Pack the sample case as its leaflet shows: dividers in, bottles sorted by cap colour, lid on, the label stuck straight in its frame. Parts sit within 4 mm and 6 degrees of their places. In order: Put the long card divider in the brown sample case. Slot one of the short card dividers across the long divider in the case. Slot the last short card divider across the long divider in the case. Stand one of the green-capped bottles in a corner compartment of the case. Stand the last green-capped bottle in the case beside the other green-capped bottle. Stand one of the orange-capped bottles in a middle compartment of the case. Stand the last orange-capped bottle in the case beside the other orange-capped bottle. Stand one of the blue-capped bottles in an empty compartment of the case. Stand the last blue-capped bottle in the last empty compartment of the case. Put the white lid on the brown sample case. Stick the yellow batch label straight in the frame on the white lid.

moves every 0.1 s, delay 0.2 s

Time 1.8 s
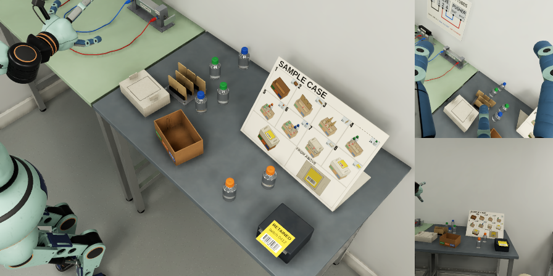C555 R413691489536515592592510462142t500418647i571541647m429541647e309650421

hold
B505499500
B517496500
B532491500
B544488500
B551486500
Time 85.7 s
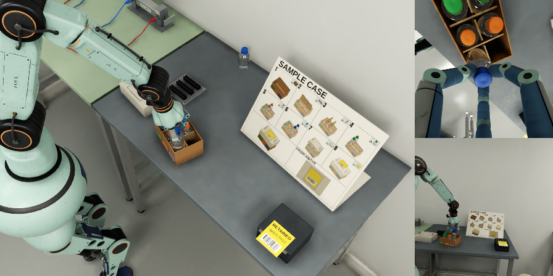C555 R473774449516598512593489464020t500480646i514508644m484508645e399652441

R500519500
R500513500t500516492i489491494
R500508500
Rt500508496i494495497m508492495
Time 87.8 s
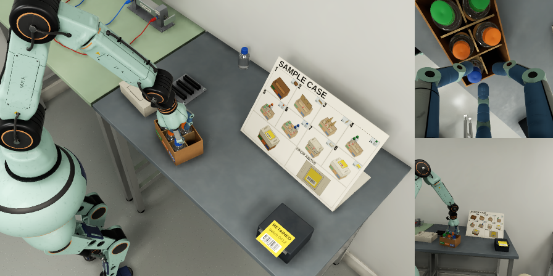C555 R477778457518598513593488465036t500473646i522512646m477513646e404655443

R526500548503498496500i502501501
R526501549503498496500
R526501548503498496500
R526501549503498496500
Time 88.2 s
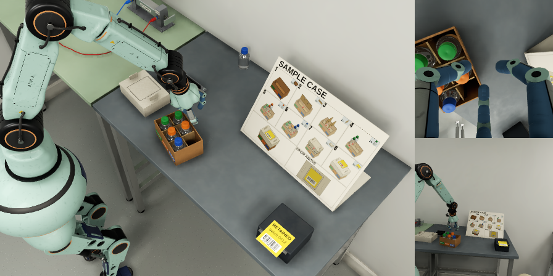C555 R487777474522596517593485467041t500471647i524514646m475514646e409657448

R526500549504498496500
R526500549504498497500
R527501549504498497500
R527501548504498496500
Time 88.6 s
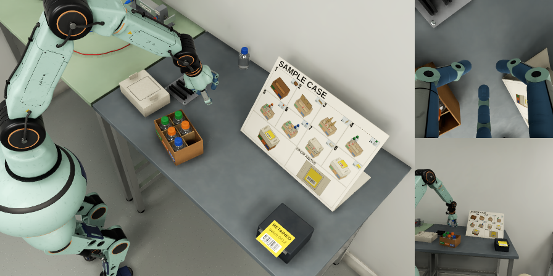C555 R498777496526594521593482468042t500471647i525514647m475514646e416664456

R526500548504498496500
R526500548504498496500
R527501549504498497500
R527501548504498497500
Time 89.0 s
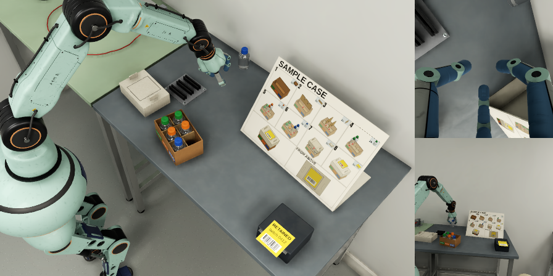C555 R509777518529592527593479470042t500471647i525514647m475514646e424673465

R526501548504498496500
R526501548504498496500
R524501542504499497500
R520501535503499498500
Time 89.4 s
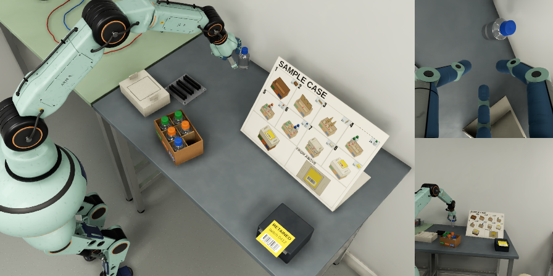C555 R521778539532589532593477472042t500471647i525514647m475514646e431686474

R515500525503499498500
R509500517502499498500
R504499508
R502500502
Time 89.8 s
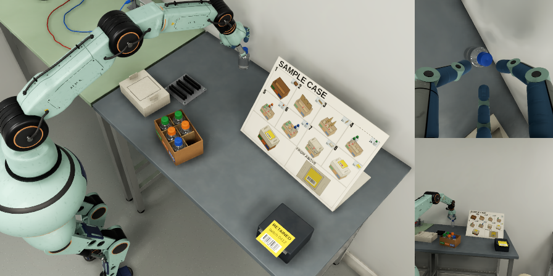C555 R528778553534587536593475472042t500471647i525514647m475514646e437702482

hold
hold
R501501501
hold
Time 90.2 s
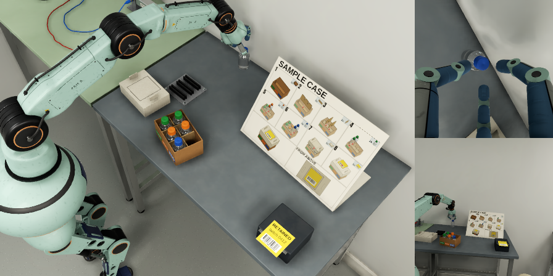C555 R529778554534587536593475472042t500471647i525514647m475514646e438705483

R502503502
R503504503
R504505505
R505506505
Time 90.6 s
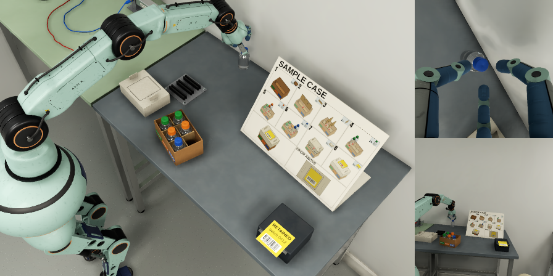C555 R530779555534587536593475472042t500471647i525514647m475514646e438706483

R505508504
R504509504
R503510503
R501512502
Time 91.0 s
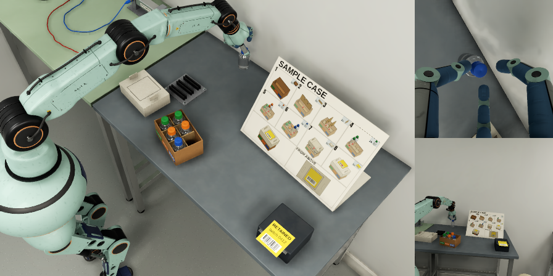C555 R532782557534587536593475472042t500471647i525514647m475514646e440713485

R501511501
R500511500
R500508500
R500505500
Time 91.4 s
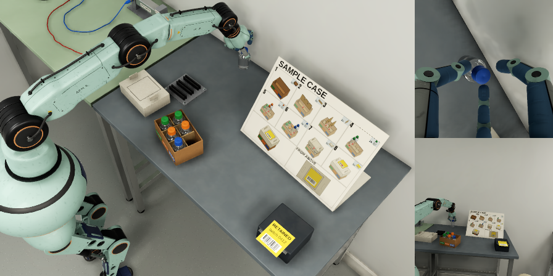C555 R532787558534587536593475472042t500471647i525514647m475514646e441716486

R500502500
hold
hold
Rt500506500i494497500m505497500
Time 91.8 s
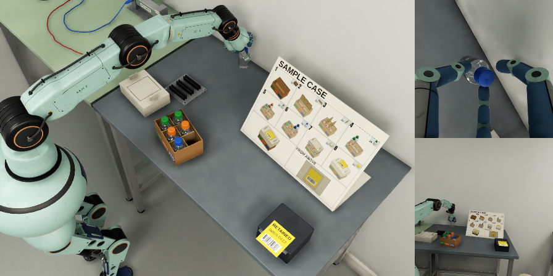C555 R532789558534587536593475472042t500471647i525514647m475514646e441717486

Rt500512500i489494500m510494500
Rt500512500m510494500
Rt500503499i496498499m503498499
Rt500505497i493496496m506496496
Rt500506496i492495495m506495496
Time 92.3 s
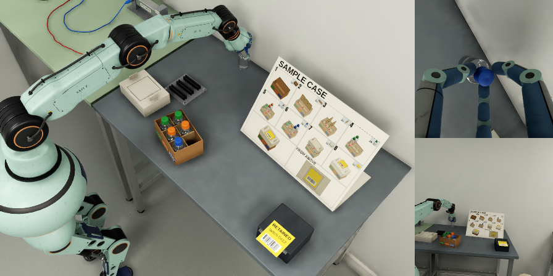C555 R532788558534587536593475472026t500479647i518510647m481511647e441717486

Rt500510496i489493495m510493496
Rt500511496i489493495m510492496
Rt500511496i489493495m510491495
Rt500512496i488493494m511489494
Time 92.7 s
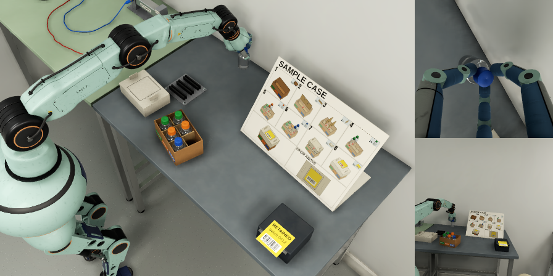C555 R532788558534587536593475472023t500480646i516509646m483511646e441717486

Rt500512495i487492493m512488493
R500501500501500500500t500513495m513487493
R499498499t500514494i486492492m514486492
R497494497i485492492m515485491
R493488491500500501500t500515493i485492492m517485489
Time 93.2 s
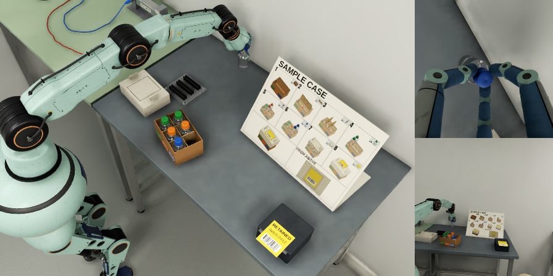C555 R532788557534587536593475472021t500481646i515508646m483512646e440716485

R490481483499501501500t500516492i488494493m520484487
R487479473498501501500
R484479463498502502500t500518491i486494493m522482486
R484482455497502503500
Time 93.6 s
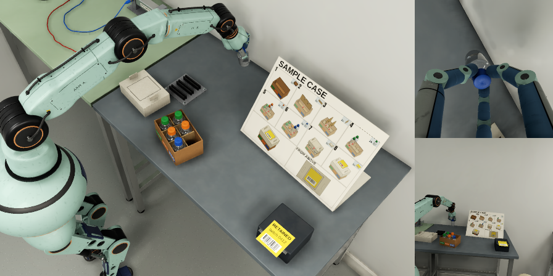C555 R529784554534587536593475472019t500482646i511506644m482511647e439707483

R487484450496503503500
R489487449496503503500m520482486
R491488446496503503500
R492489445496503504500
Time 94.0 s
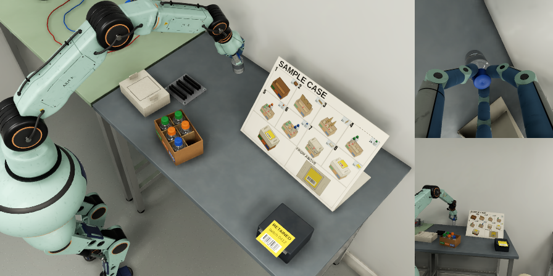C555 R522775532532590531592477469019t500482646i511506645m482511647e431684471

R492489446497503504500
R492488446497503504500
R491488446496503504500t499518491i487495493m520481486
R489489448496503503500
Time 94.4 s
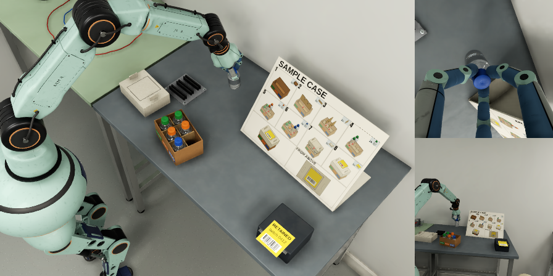C555 R519770508529592525592480466019t500482646i511506645m481510647e427673460

R487489449497503503500
R481489453497502504500t499518491i489495494
R474489458496502504500
R466489464496503504500
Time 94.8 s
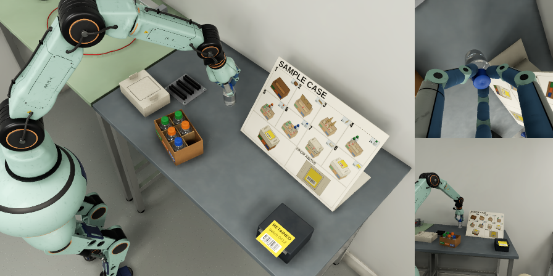C555 R514766488527594521591482463019t500482646i511507645m481510647e422667453

R459490469497503504500
R458495470497503504500t499518491i490496495m521481485
R461501470497503504500
R468507472498503504500t499518491i491496496
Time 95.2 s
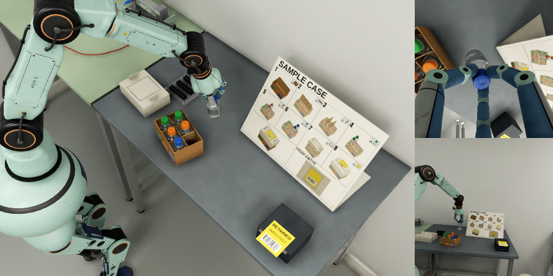C555 R500761471522596516591485461019t500482646i511506645m481510647e411658447

R477510475498502504500t499518491
R486511481498501503500t499518491
R492509488498501502500t499518491
R497505494t499518491i492496496
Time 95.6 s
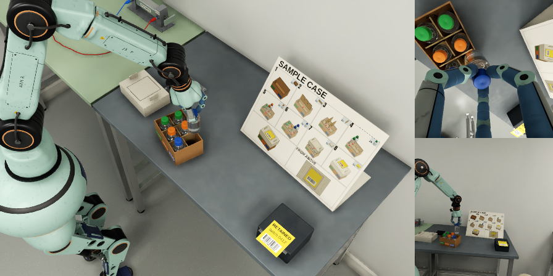C555 R485764458518598512590489457019t500482646i511507645m481510647e402654443

Rt498518491i492497496
Rt498518491
Rt498518490
R500500500t498518490i493497496m521480484
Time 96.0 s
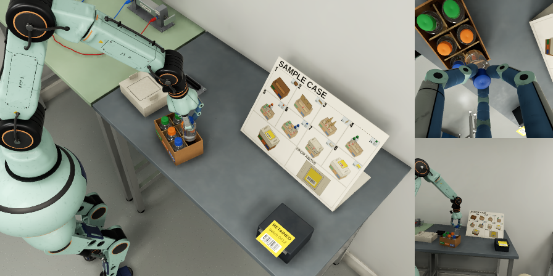C555 R484766455517598510590489457019t500482646i511507645m481510647e402654442

R500501501t498518490
R501502501500500499500t498518491
R501503501500500498500t498518491i493497497
R501505501500500498500t498518491
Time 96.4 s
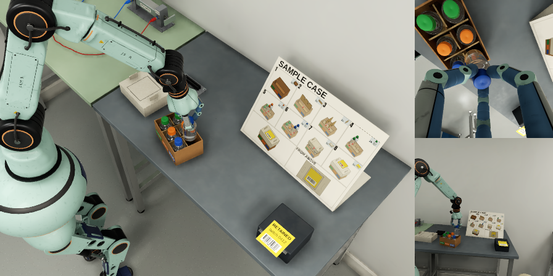C555 R484766455517598510590489457019t500482646i511507645m481510647e402654443

R501507501500500498500t498518491
R501509501t498518491
R500509501500500499500t498518491
R500508500t498518491
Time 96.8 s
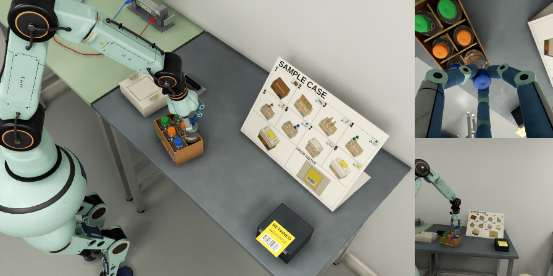C555 R485769456520598510589487457019t500482646i511507645m481510647e403654443

R500505500t498518491
R500503500t498518491i494497497
Rt498518491
Rt498518491
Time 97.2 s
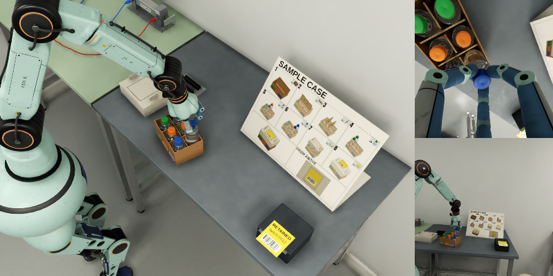C555 R485772456520597510589486457019t500482646i511507645m481510647e405655443

Rt498518491m522480484
Rt498518491
R500500500t498518491
R500503500t498518491
R500507500t498518491
R500511500t498518491
R500516499t498518491i494498497
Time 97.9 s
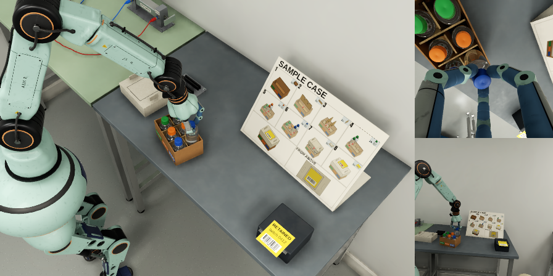C555 R485773456520597510589486457019t500482646i511507645m481510647e405655443

R500520499t498518491
R500521500t498518491
R500518500t498518491
R500514500t498518491
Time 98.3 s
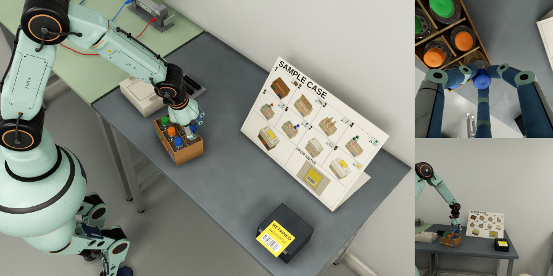C555 R485779456520597510589486457019t500482646i511507645m481510647e409657444

R500509500t498518491m522480483
R500505500t499513494i496498498m518486489
Rt500505498i498499499m506494497
Rt500499500i501501500m499500500
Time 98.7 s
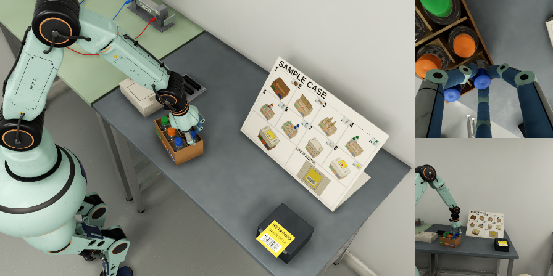C555 R485786456520597510589486457019t500482646i511507645m481510647e414660444

Rt500497500i502502500m497501500
Rt500496500i504503500m496501500
hold
Rm499500500
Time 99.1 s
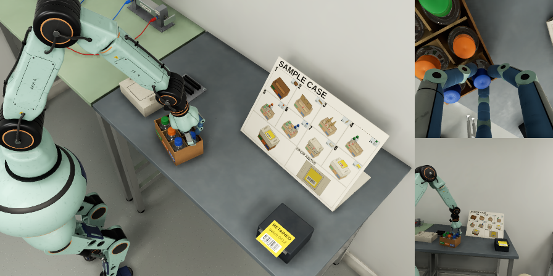C555 R485786456520597510589486457024t500479646i513508646m479512647e414660445

Ri504502501
Rt500499500i504502501m501500500
Ri504502501
Ri503501500
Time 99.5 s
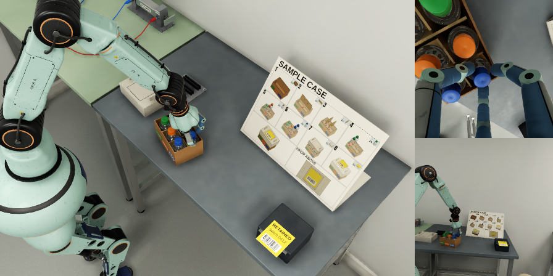C555 R485786456520597510589486457030t500477646i517510646m478512647e414660445

hold
hold
R500496500
R500491500
R498486501500501500500
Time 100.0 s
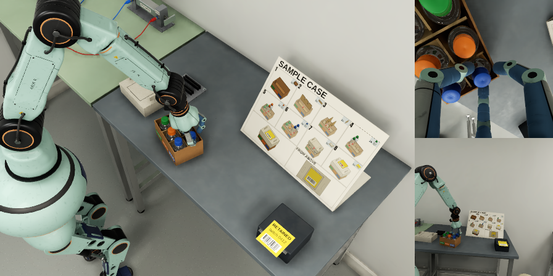C555 R485786456520597510589486457032t500476646i520512646m478512647e414660445

R496483504t500494500i506503500m496503499
R493483510500502501500t500482500i516509500m485509499
R489486516501503502500t500471500i526515500m475515500
R485492522501504503500t500464500i532518500m468519500
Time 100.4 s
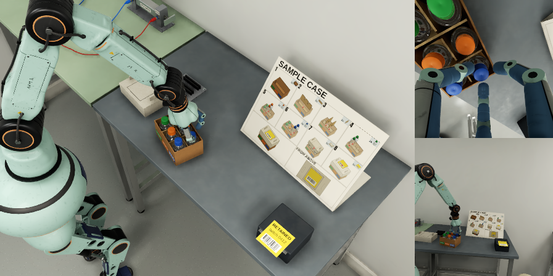C555 R484781457520597510589486456034t500475646i521512646m478512647e410657444

R481497526500505503500t500461500i534520500m466520500
R480501527500505503500t500470499i526515500m474515499
R480501528500505503500t500481499i517510499m483510499
R479501529500505504500t500493499
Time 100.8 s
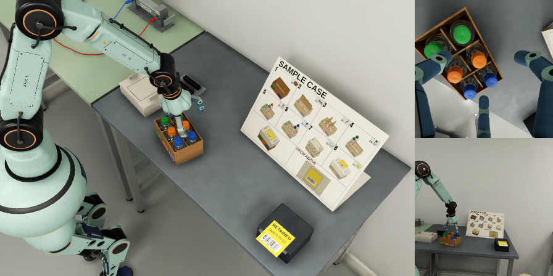C555 R477777465518598509586489451109t500436648i554531647m446531648e404655446

R480502529500505504500
R480502528500506503500
R480501528500506503500
R479501528500505503500
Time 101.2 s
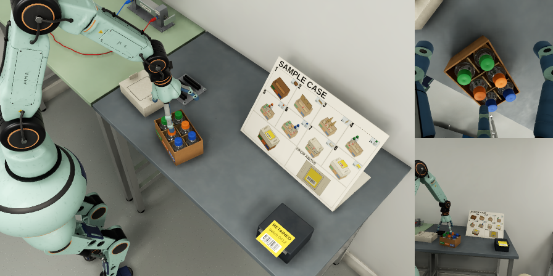C555 R468777478514599507583493444142t500418646i571541646m429541647e401654450

R479501529500505503500
R480501528500505504500
R480502528500505504500
R480504528500505503500
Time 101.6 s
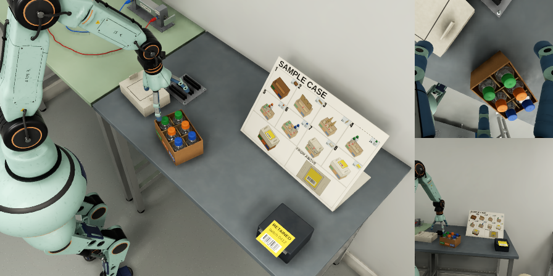C555 R459778490511599505578495437142t500418646i571541646m429541647e399654454

R480505528500505503500
R480506528499506503500
R480508528499506503500
R480510527499505503500
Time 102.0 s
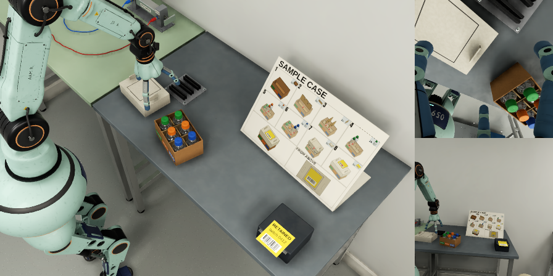C555 R450779502506600504573498431142t500418646i571541646m429541647e398656459

R481510526500505503500
R483509524500505503500
R485507520499504502500
R489505515499503502500
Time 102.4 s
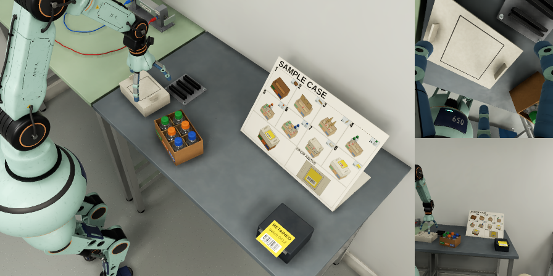C555 R440784515502600501566500425142t500418646i571541646m429541647e399659468

R493504509
R497502504
hold
hold
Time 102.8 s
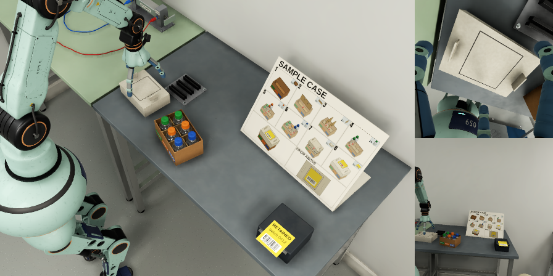C555 R436786521500600500563500422142t500418646i571541646m429541647e400661471

R501503500
R500506500
R500511499
R500515499500499500500
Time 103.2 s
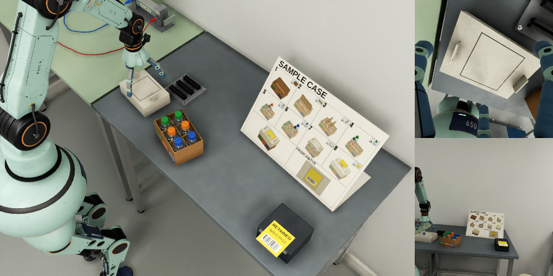C555 R436787521500600500563500422142t500418646i571541646m429541647e400661471

R500518499
R499519499
R500517499
R500514500
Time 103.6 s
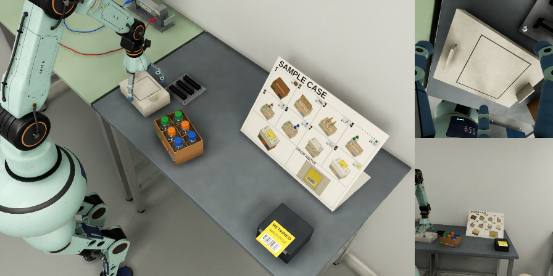C555 R436794521500600500564500423142t500418646i571541646m429541647e402664474

R500510500
R500506500
R500503500
hold
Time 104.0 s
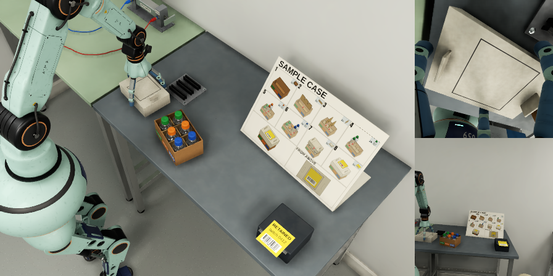C555 R435799520500600500564500423142t500418646i571541646m429541647e404666477

hold
Rt500506500i494497500m505497500
Rt500513500i489494500m510494500
Rt500512500i490494500m510494500
Rt500504501i499499501m501499501
Rt500504502i492495503m508495503
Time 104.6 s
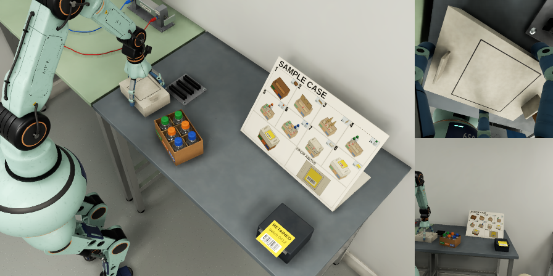C555 R435799520500600500564500423136t500424647i565538647m434538647e405667477

Rt500510503i482490504m518490504
Rt500514503i478487503m522488503
Rt500514503i479489503
Rt500514502
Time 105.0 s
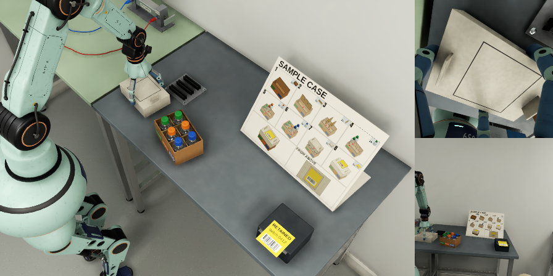C555 R435799520500600500564500423126t500429648i562535648m438535648e405667477

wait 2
R500497500
R500492499
R502484497
R504476495
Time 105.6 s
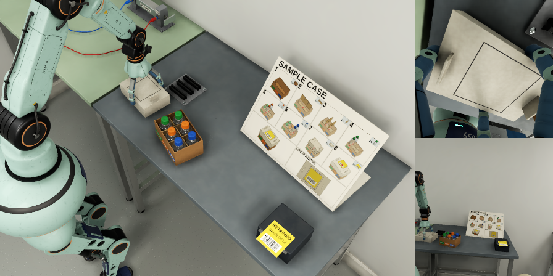C555 R435798520500600500564500423125t500430648i561535648m438535648e404666477

R506469490500501500500
R509464485500502500500
R513465478500503500500
R518468472500504500500
